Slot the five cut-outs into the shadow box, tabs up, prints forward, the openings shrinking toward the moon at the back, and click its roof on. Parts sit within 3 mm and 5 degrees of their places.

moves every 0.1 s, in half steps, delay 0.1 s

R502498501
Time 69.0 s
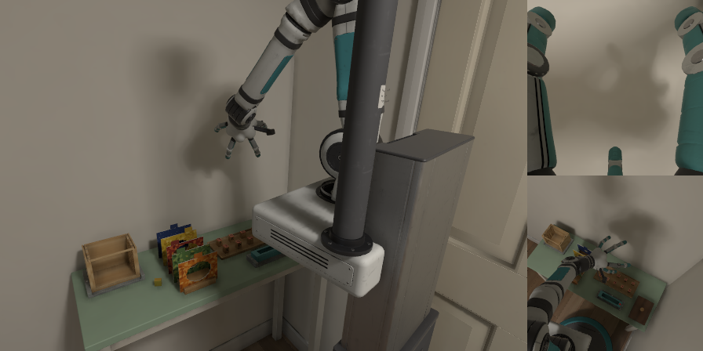C520 R482564528495550587409533476158t500410647i585472647m553573647r447573647l415472647e543460432

Ri502499499l498499499
Ri510497495l490497495
R504500500i519494489l481494489
Ri518494489l482494489
Ri516495489l484495489
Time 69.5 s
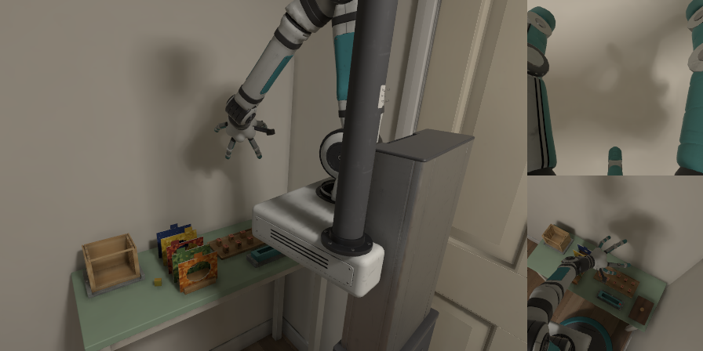C520 R482564528495550587409533476158t500410647i600467639m553573647r447573647l400467639e543460432

Ri512496490l488496490
R502498501
Ri505499496l495499496
hold
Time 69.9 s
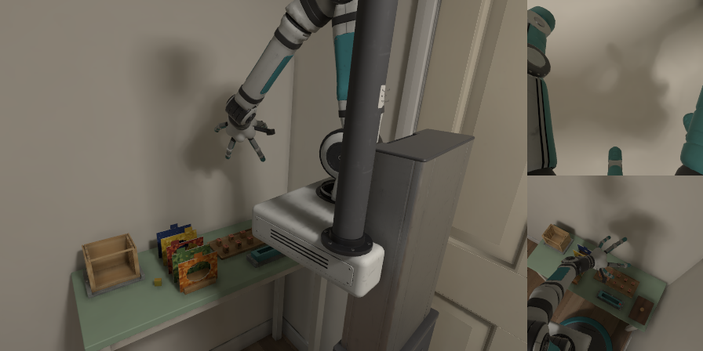C520 R482564528495550587409533476158t500410647i612464629m553573647r447573647l388464629e543460432

R496504498497504503500t500504500i501500500m498497500r502497500l499500500
R489512495493508506500t500507500m496494500r504494500
R476520494492514509500t500510500m494492500r506492500
R468528493487518514500t500511500m494491500r506491500
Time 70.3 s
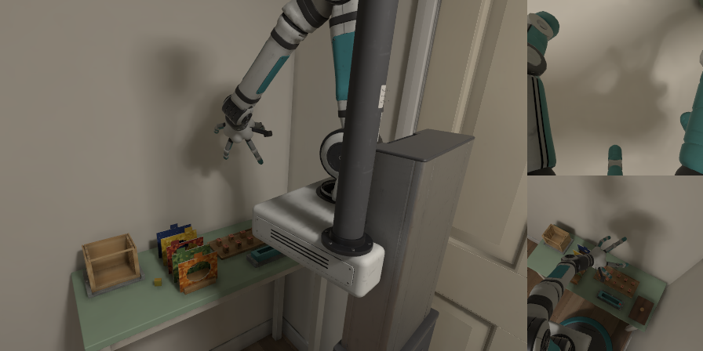C520 R479567527498553585406528481150t500417647i613464629m549567647r451567647l387464629e539461434

R463534490485520515500t500509500m494491500r506491500
R464534489483522514500t500507500m494491500r506491500
R464534489482522516500t500505500m493491500r507491500
R464532489484522517500t500505500m493491500r507491500
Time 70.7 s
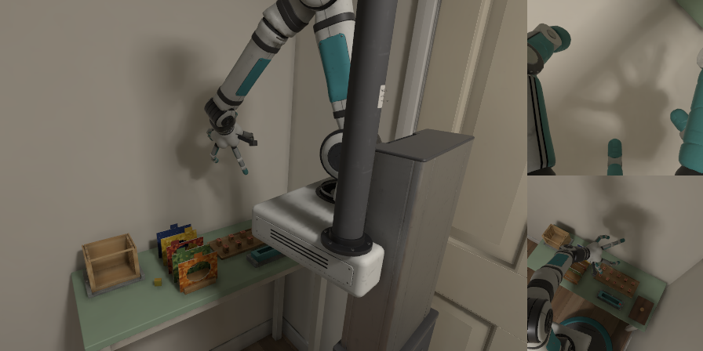C520 R470575525505563577401515494125t500427647i613464629m541556647r459556647l387464629e529464439

R464532489485520515500t500506500m493491500r507491500
R464532489485520515500t500507500m493491500r507491500
R465532489484522517500t500508500m493491500r507491500
R465534489484522517500t500508500m493491500r507491500
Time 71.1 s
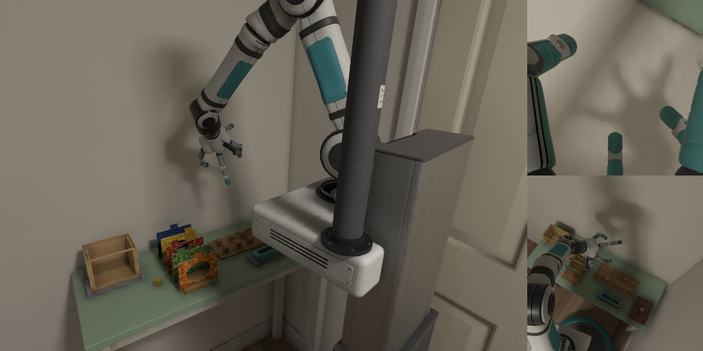C520 R462583522509573568401503510103t500435647i613464629m533546647r467546647l387464629e520467443

R465534491482520516500t500509500m493490500r507491500
R465532491483520514500t500509500m493490500r507490500
R465532489485522515500t500509500m493490500r507490500
R465532489484522517500t500509500m493490500r507490500
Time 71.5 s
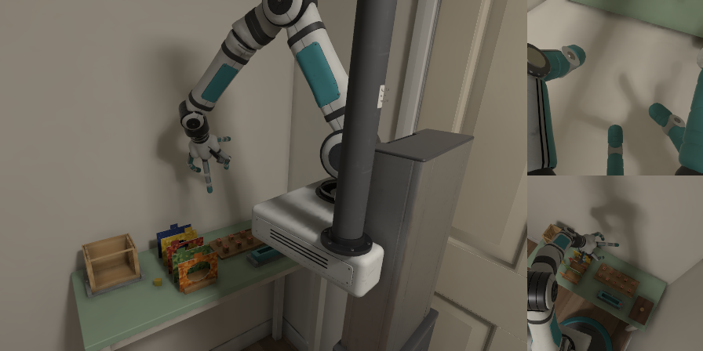C520 R453591520511582557404494527077t500446647i613464629m525535647r475535647l387464629e513472447

R465532489484520517500t500510500m493490500r507490500
R465532489485520515500t500511500m493490500r507490500
R465532489485520515500t500511499m493490499r507490499
R465532489484522517500t500511499m493490499r507490499
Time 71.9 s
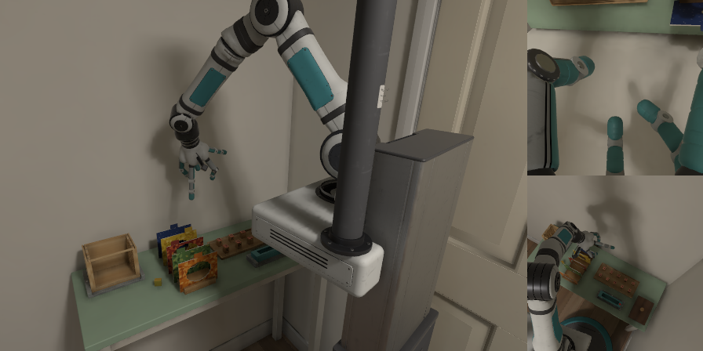C520 R444599517509589545411487543051t500459647i613464629m517524647r483524647l387464629e506477451

R465532489482522516500t500511500m493490500r507490500
R465532491482520516500t500512500m493491500r507491500
R465534491484520517500t500511500m497496500r503496500
R465534489485522515500t500511500m497496499r503496499
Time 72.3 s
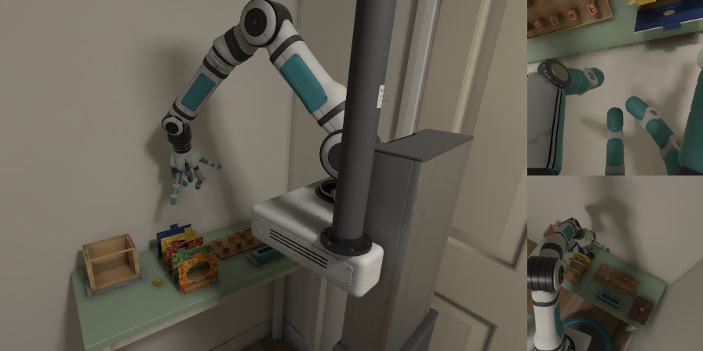C520 R436607514504595532421483559025t500472647i613464629m510514647r490514647l387464629e501482455

R465532489485522515500t500511500
R467532490484522517500t500505499
R467532490482522516500t500508495i498500501m494492495r506492495l502500501
R467532490483520514500t500501500i500499500m500499500r500499500l500499500
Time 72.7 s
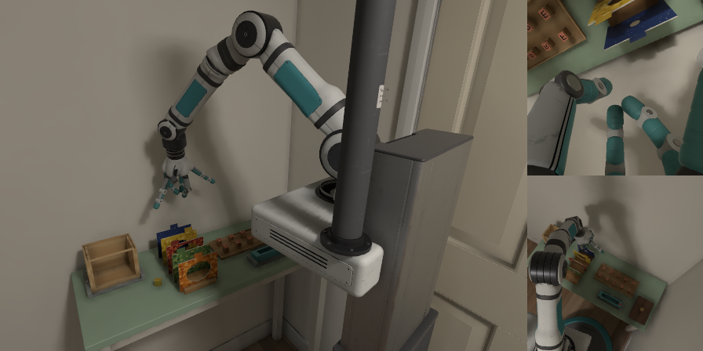C520 R427615512498598520435484574014t500482645i612464630m508511646r492511646l388464630e496488459

R471528492486516513500t500502501i501500499m501501501l499500499
R479520493491512511500
R491510496495508507500t500501500i500501500m499499500r501499500
R499502497t500512493i496501503m493491494r507491494l504501503
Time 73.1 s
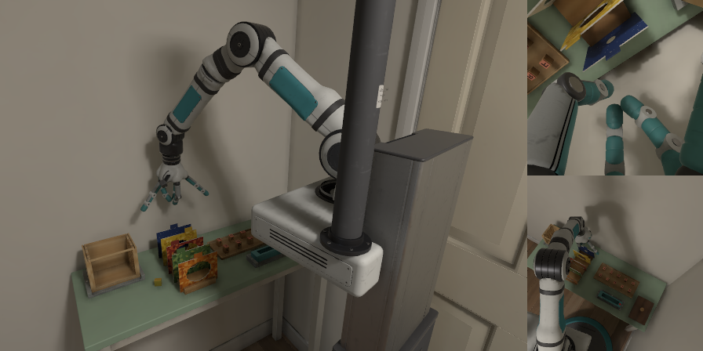C520 R421620510492599513444485582013t500484646i613464629m509511646r492511646l387464629e493492461

Rt500501500i500499500m500501500r500501500l500499500
Rt500504498i499500501m498498498r502498498l501500501
Rt500495504i502499498m502505503r498505503l498499498
Rm501503502
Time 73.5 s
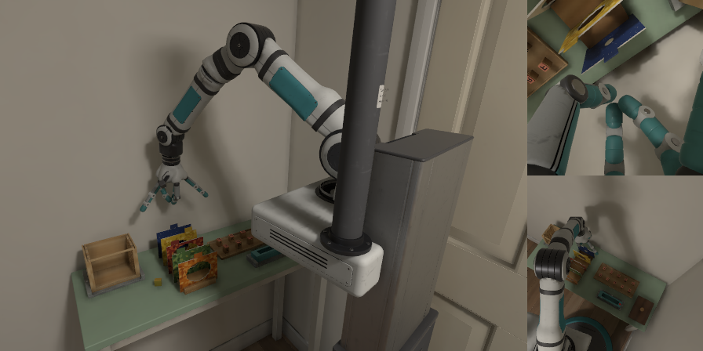C520 R421620510492599512444485582008t500488645i612464630m508509646r492509645l388463630e493492461

Rl499500499
R506496501
Rr500501500
hold
hold
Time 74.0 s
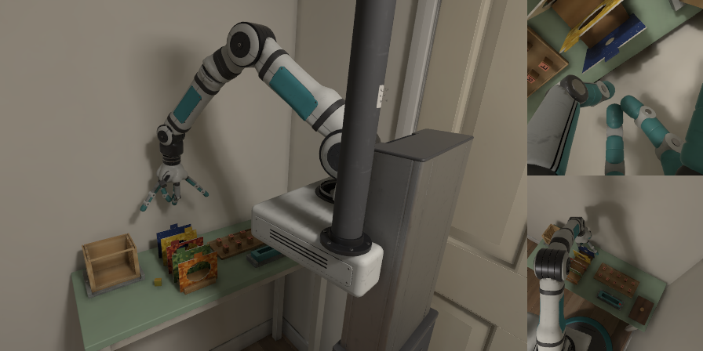C520 R422620510492599512444485582012t500486647i613463629m508511647r492511647l387463629e494492461

R503500499
R503510499e499514502
R503526499e499530502
R504540500e499542502
R502544501e497546503
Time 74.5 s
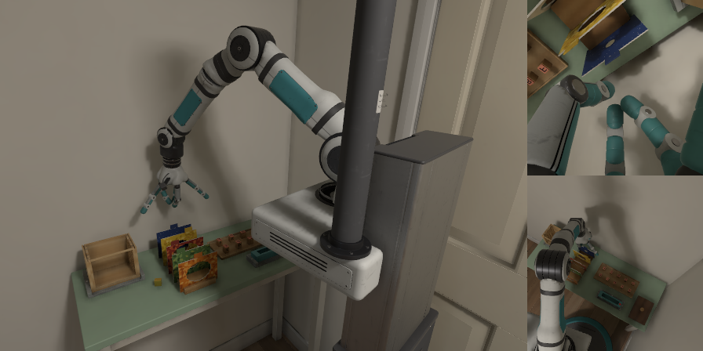C520 R422625510492599512444485582012t500485647i613463629m508511647r492511647l387463629e493498461

R502544501e497544503
R503538499e499540502
R504526500e503536499
Re505520498
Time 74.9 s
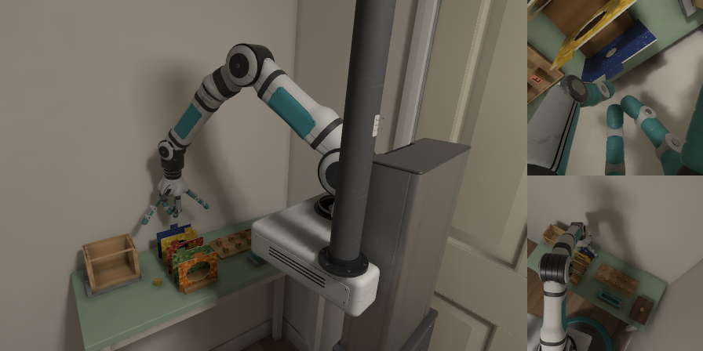C520 R422635510492599512444485582012t500485647i613463629m508511647r492511647l387463629e493507461

hold
R503498499
hold
hold
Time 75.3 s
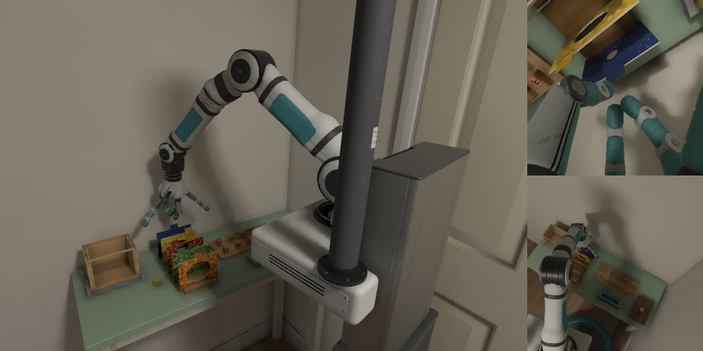C520 R422635510492599512444485582012t500485647i613463629m508511647r492511647l387463629e493507461

R500512500
R496524500499500502500
R496528500
R500526500
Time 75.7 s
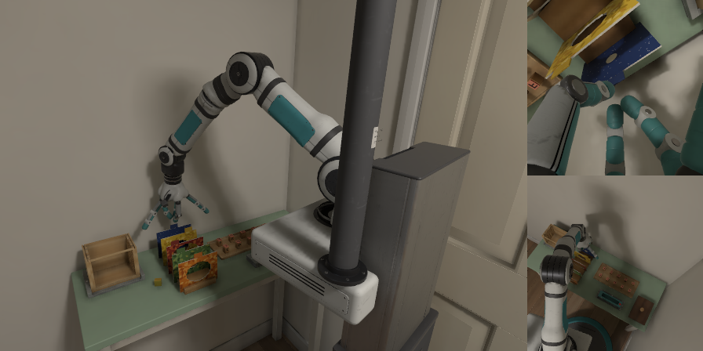C520 R421639510491599512444485582012t500486647i613463629m508511647r492511647l387463629e492510462

R503526499
R503522499t500502500m499498500r501499500
R503516499t500505500m497496500r503496500
R503508499t500505500
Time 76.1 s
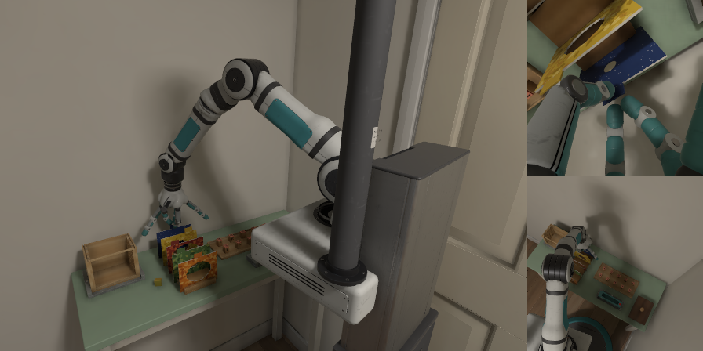C520 R421645510491599512444485582011t500486647i613463629m508511647r492511647l387463629e490513463

Rt500505500m496495500r503496500
Rt500505500m495494502r504495501
Rt500505500r505494502
Rt500503498i500500501m495494497r505494499l501500501
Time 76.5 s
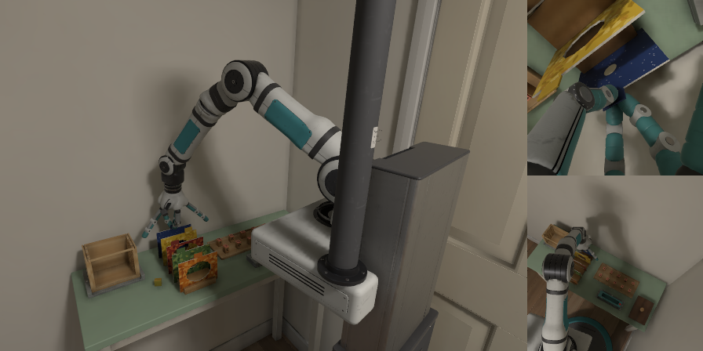C520 R421645510491599512444485582003t500492647i613463629m507508651r493508649l387463629e490513463

Rt500509493i496501504m492490489r507492491l505501504
Rt500515488i494502505m489486485r511488485l506502505
Rt500517489i493503507m488487486r511488486l506502505
Rt500514491i493503506l506502505
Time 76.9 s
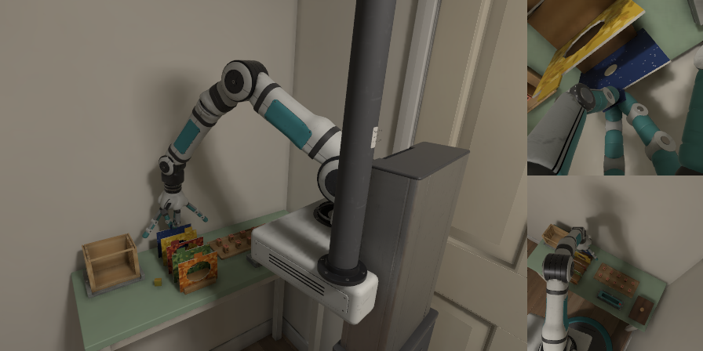C520 R421645510491599512444485582000t500494645i608465634m506506648r494507648l391465633e490513463

Ri495502504m489486488r510487489l506502505
R503484499t500512492i495501503m489485488r510486489l506502505
R502464501l506502504
R504438502i497501502l506502504
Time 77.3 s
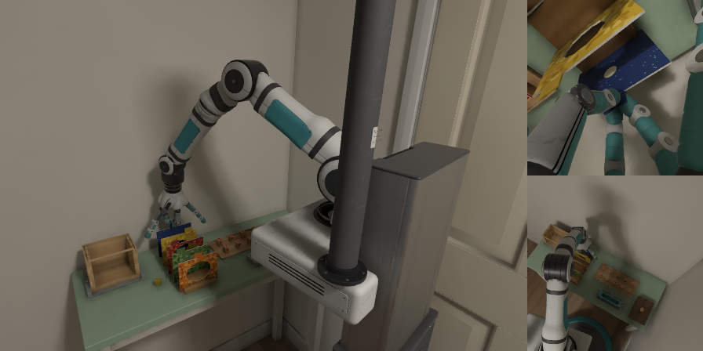C520 R420643510491599512444485582000t500495645i601467639m506507648r494507647l398467638e491511462

R503420499i495502503l506502504
R496404494i494502504l507502504
R485398489
R467404481
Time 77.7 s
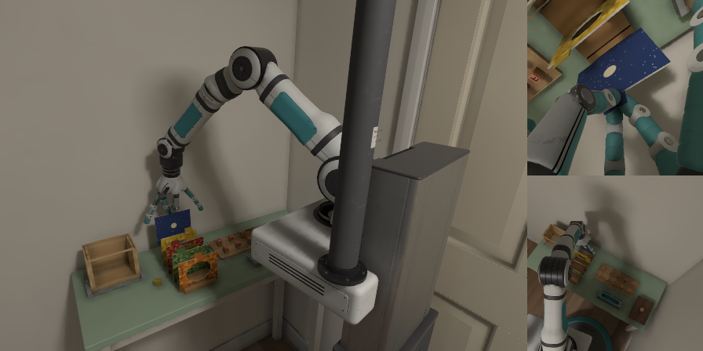C520 R420625509491599512444485582000t500495645i596469642m506507648r494507647l405469643e497502458

R450418470l503501501
R431442459
R418466452r510487489l503501501
R411488449
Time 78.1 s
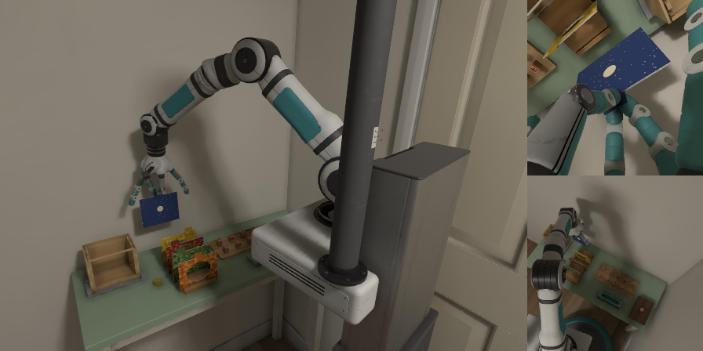C520 R406610502491599512444485582000t500495645i594469643m506507648r494507647l409470644e493503453

R410500446
R412504447500498500500
R416504448
R426504455
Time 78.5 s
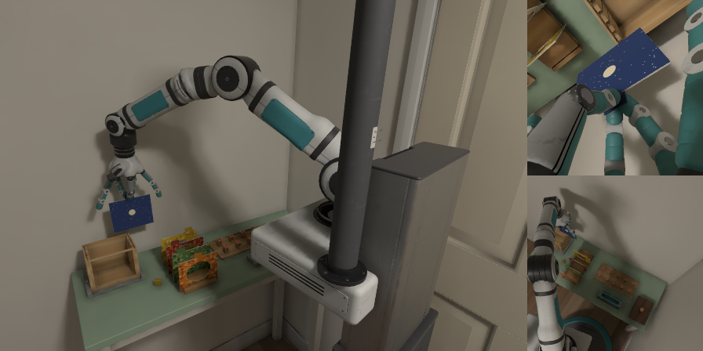C520 R386610490492599512444486581000t500495645i594469643m506507648r494507647l411471645e481516449

R438502462
R455500472
R473500482
R489498491
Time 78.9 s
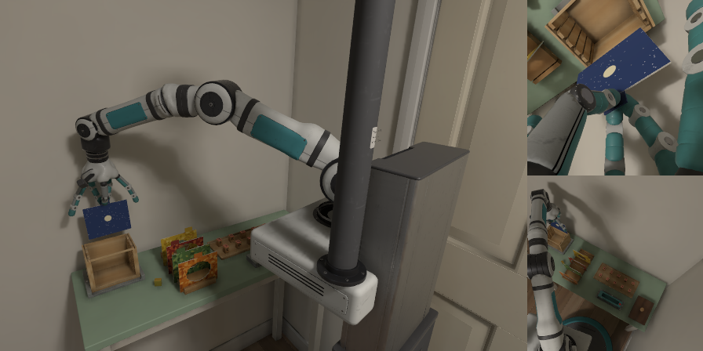C520 R373611482492599512444485581000t500495645i594469643m506507648r494507647l411471645e474528447

hold
hold
R505510504500502504500t500513491m489486488r510487490
R505522504499502506500
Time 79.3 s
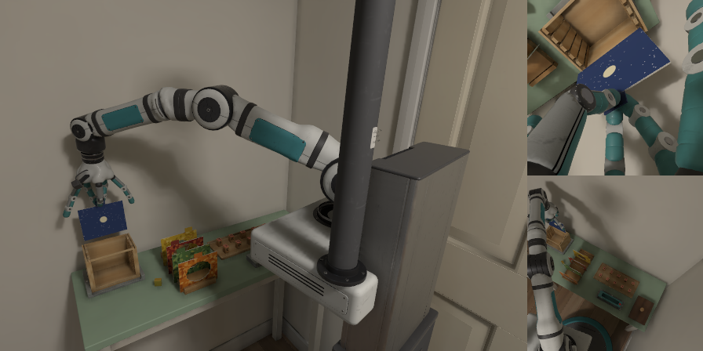C520 R371611482491599512444485581000t500495645i594469643m506507648r494507647l411471645e474527447

R504524502
R504520502
R504526500499500502500
R503536499
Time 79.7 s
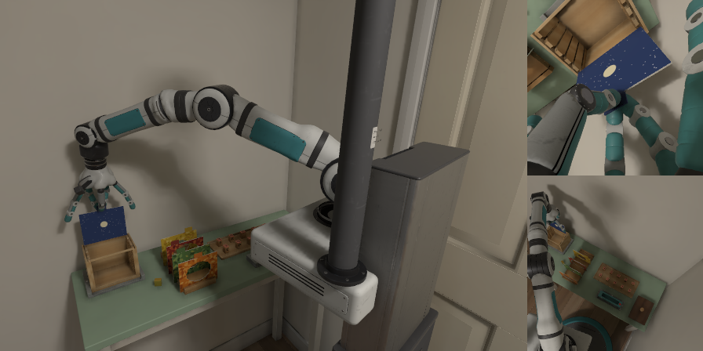C520 R372617482489599512445484582000t500495644i594469643m506507648r494508647l411471645e474528447

R503550499
R503562499
R504570500
R504570500
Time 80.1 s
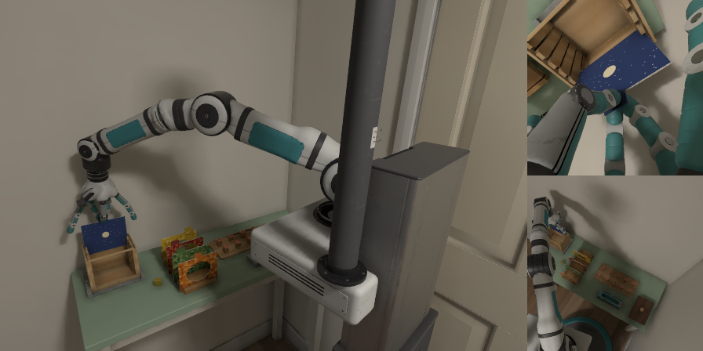C520 R371629482489599512445484582000t500495644i594469643m506507648r494508647l411471645e471535448

R504562500
R504550500
R503532499
R503516499
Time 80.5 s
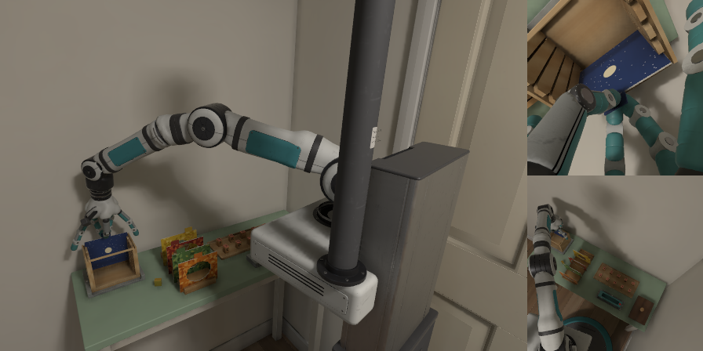C520 R372643482489599512445484582000t500495644i594469643m506507648r494508647l411471645e469541449

R503506499
R504504500m490487490r511487490
hold
hold
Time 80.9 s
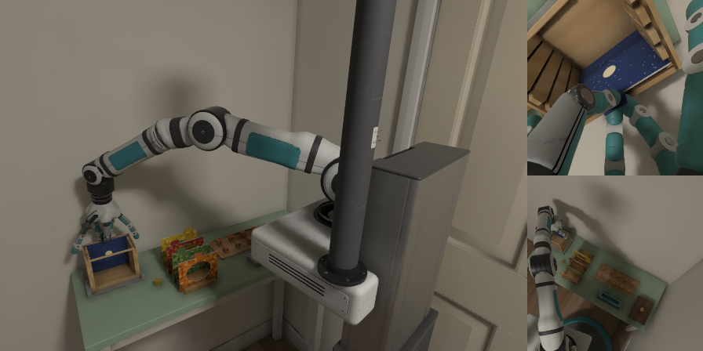C520 R371644482488599512445484582000t500495644i594469643m506507647r494508647l411471645e469541449

R504502500t500507496m495493495r506493495
R504496500t500499500m500499500r500499500
R504484500m500501500r499500500
R506470501r499500500
R523452497t500500499m500500499r500501499
R544444493t500499499m500500499r500501499
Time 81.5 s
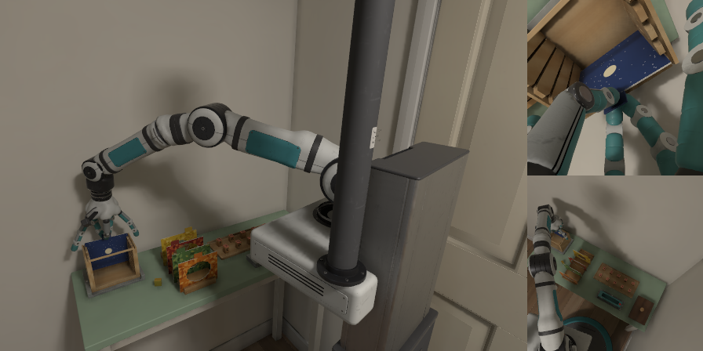C520 R373638482489599512445484582004t500493645i594469643m507509648r492509648l411471645e471535448

R571456487t500496500m502503499r498503499
R590476484501500498500t500495501i506498496l492498496
R597488483t500495502i510497493r499502500l487496493
R599496484499500497500t500496502i514495490r500501500l487496492
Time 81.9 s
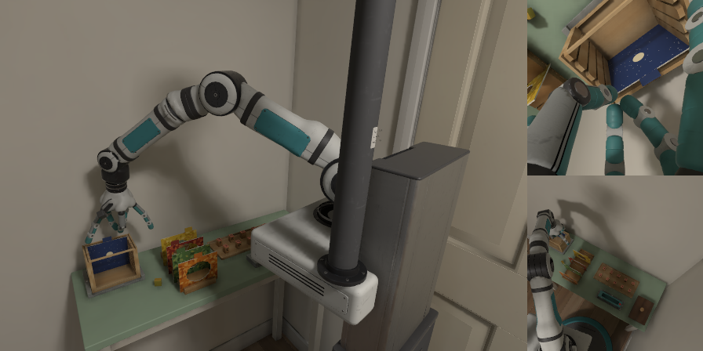C520 R391632479488599512445483582011t500489645i598468641m509512647r491512647l405469642e481515446

R599500484499500497500l487496491
R599498484i509497492l489496491
R599498482500500496500t500499500i506498495m500500499
R599498484l494498495
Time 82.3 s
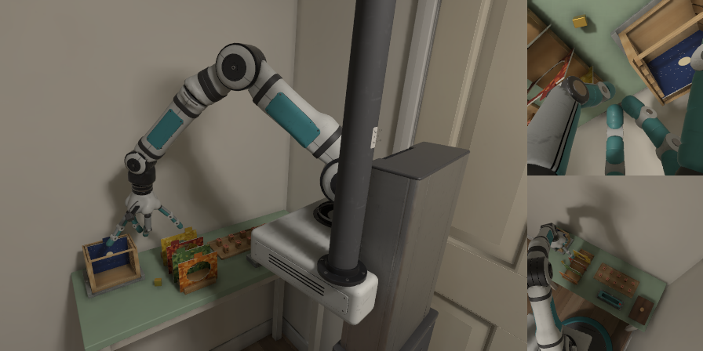C520 R412632475490599512444484582013t500486646i609464633m509512647r491512647l391464632e491502444

R594502484
R591506485i504499496
R578512486501498498500i503499497
R561516489
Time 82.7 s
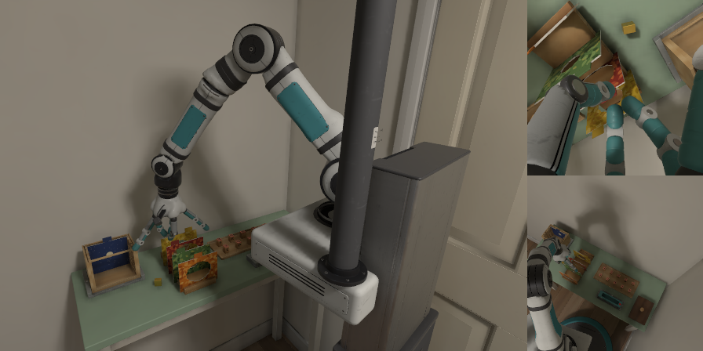C520 R432634471491599512444485581013t500486646i611464631m509512646r491512647l388463629e500494443

R540518493
R521518496
R509510499
R504502500
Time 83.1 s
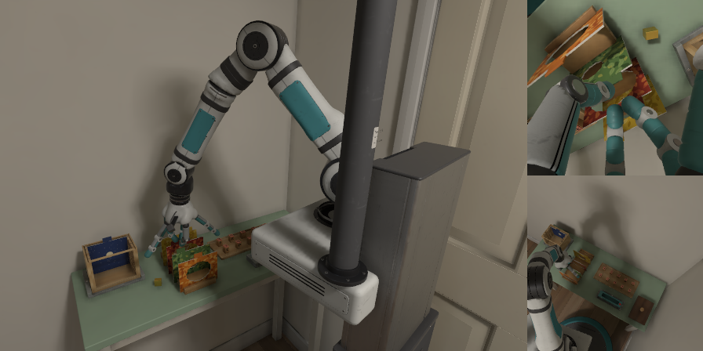C520 R437638470491599512443485581013t500486646i611464631m509512646r491512647l388463629e500494443

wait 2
R500512500498502499500
R499524502
R499528502
R502522501t500501500m499499500r502498499
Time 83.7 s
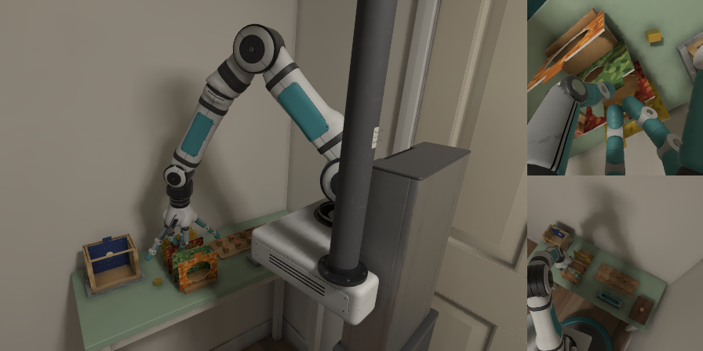C520 R436642471492599512444486582013t500486646i611464631m509512646r491512647l388463629e497497444

R503514499t500504500m497497500r503495499
R503508499
Rt500504500m497496500r503496500
Rt500504500m497496500r503496500
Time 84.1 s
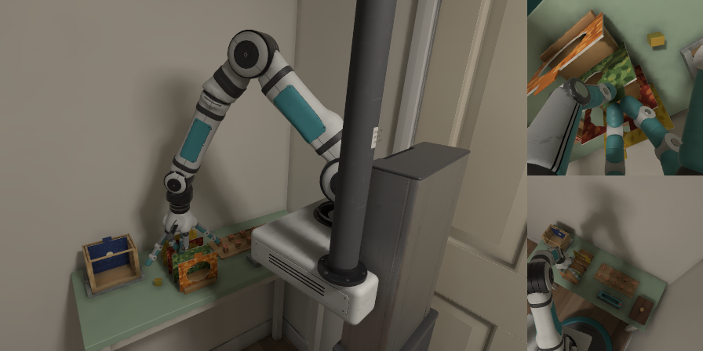C520 R436645471492599512444486582006t500489646i611464631m507510647r493508647l388463629e495498445

Rt500504500m497496500r504496501
Rt500505500m495495502r505495502
Rt500503498i501500499m494494500r504497497
R504500500t500509494i499500501m493492493r507492492l504501503
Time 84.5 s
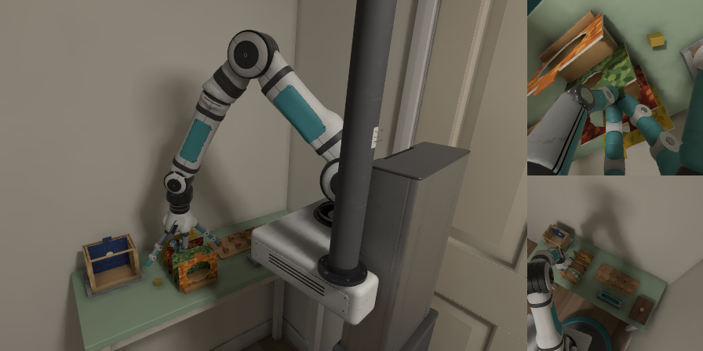C520 R436645471492599512444486582003t500493647i611464630m507508651r494507651l388463629e495498445

Rt500514489i496501503m490487486r511487486l506502505
Rt500516489i494502505m489487486r512486487l506502505
R502494501t500516490i493502506r512485488l506502505
R502482501t500514491i494502505l506502505
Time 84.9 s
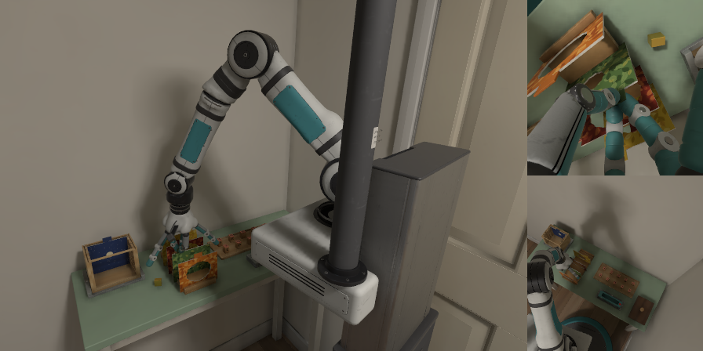C520 R437645471492599512444486582000t500494645i607465634m506507648r495507648l393465634e495498445

R502466501i494502505l506502504
R503440499t500514491l506502504
R503418499l506502504
R494404499l506502504
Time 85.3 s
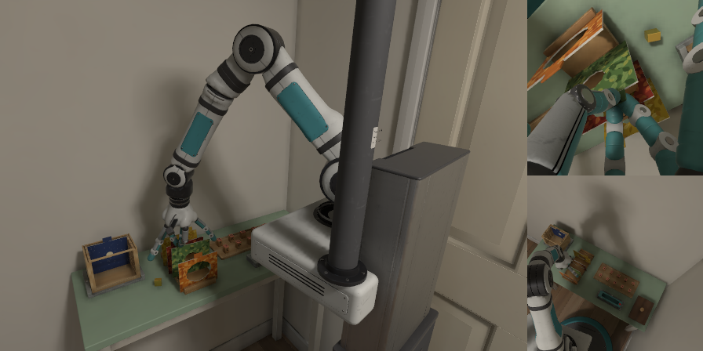C520 R436635471492599512444486582000t500495645i601467639m506507648r495507648l400467639e503491442

R482400501l507502504
R458406501l507502504
R436420503501500498500l506502503
R418444504
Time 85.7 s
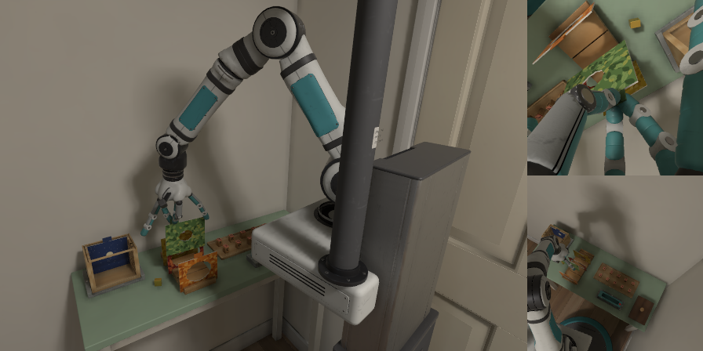C520 R429614471492599512444486582000t500495645i600467640m506507648r495507648l407469643e509487439

R404468504
R398488504501500498500
R396498503
R396502503502500501500
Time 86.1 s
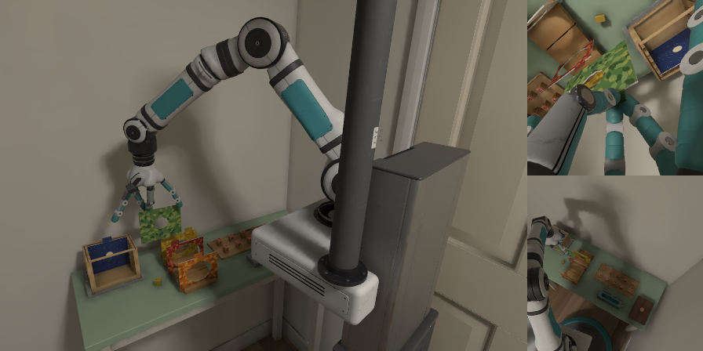C520 R407609472494599512444486582000t500495645i600467640m506507648r495507648l410470645e495497441

R396502503
R401502503m489487489r512484487l501501501
R404502504502500501500
R415502505
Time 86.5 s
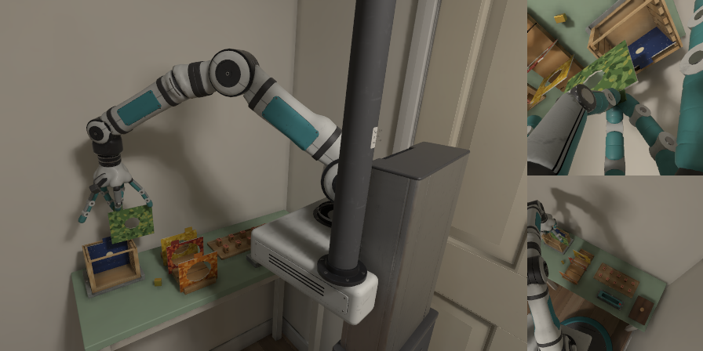C520 R384610473494599513444486582000t500495645i600467640m506507648r495507648l410471645e479515442

R427502503
R443498501
R462496501
R480496500
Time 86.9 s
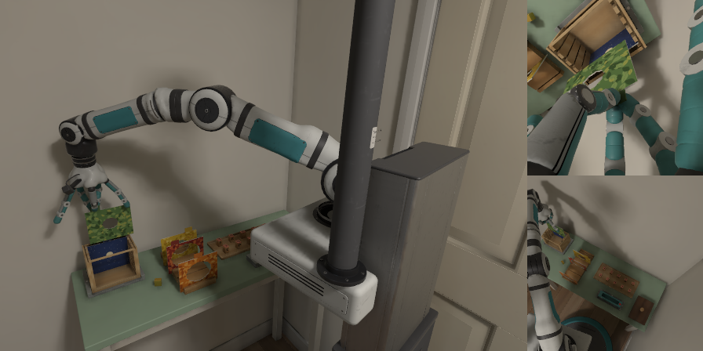C520 R369611473495599513444486582000t500495645i600467640m506507648r495507648l411471645e470533443

hold
hold
hold
Rt501514491m489488490r513484487
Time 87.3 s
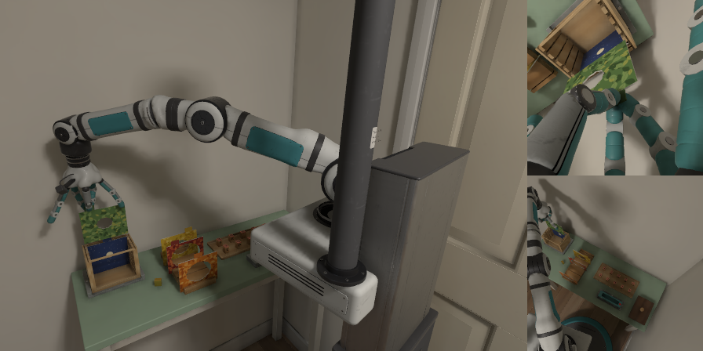C520 R367611473494599514444486581000t500495645i600467640m506507648r495507648l411471645e470535443

R504500500
R505510498502498501500
R506518496
R505520498
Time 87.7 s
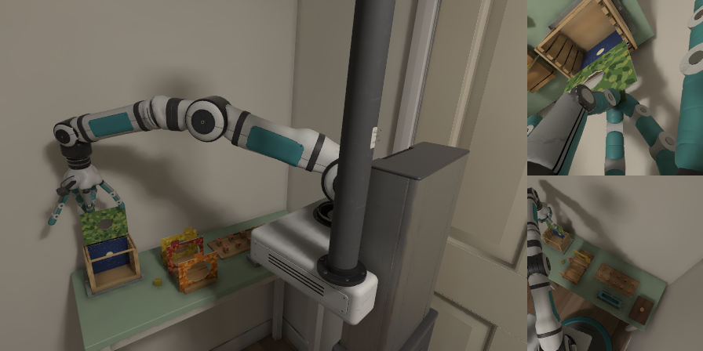C520 R367613473494599514443485581000t500495645i600467640m506507648r495507648l411471645e470534443

R504522500
R504528500
R504538500
R504554500
